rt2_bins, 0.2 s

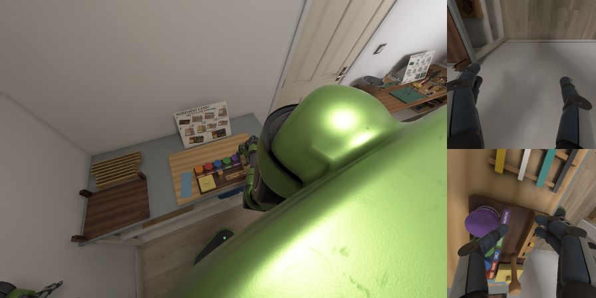R 365 -525 108, -12 11 -99, -99 2 13, 43, tips 0 -30 145, 12 30 147, -12 29 146. L 407 529 243, 11 8 -99, -86 50 -6, 126, tips 0 75 145, 12 -74 147, -12 -74 147. Base. Head -45 55. Camera 85 -51 1030, 40 -40 -82, -70 -71 0

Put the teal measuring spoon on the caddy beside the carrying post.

0 104 96 115 133 117 132 168 128 128 128 128 128 128 128 128 128 128 128 128 128 128 128 0 128 128 128 128 128 128 128 128 128 128 128 128 128 128
